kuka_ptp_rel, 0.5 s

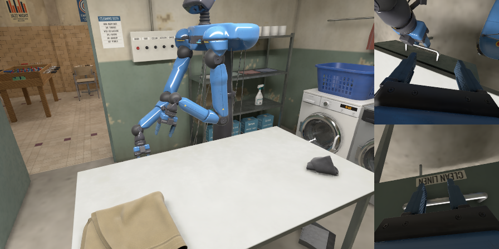R joints -31 33 39 35 -58 -73, 526 183 742, 0 57 -82, -100 0 0, 44. L joints -10 -14 138 0 -103 99, 392 165 921, 37 -5 -93, -93 0 -37, 80. Torso joints 675. Base. Camera 702 1313 1476, -35 -85 -39, -92 39 -3

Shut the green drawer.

R: PTP_REL {A1 -0.98, A2 1.93, A3 -3.51, A4 0.36, A5 1.82, A6 -0.15}
L: PTP_REL {A1 0.13, A2 -0.02, A3 0.00, A4 0.08, A5 0.02, A6 -0.09}
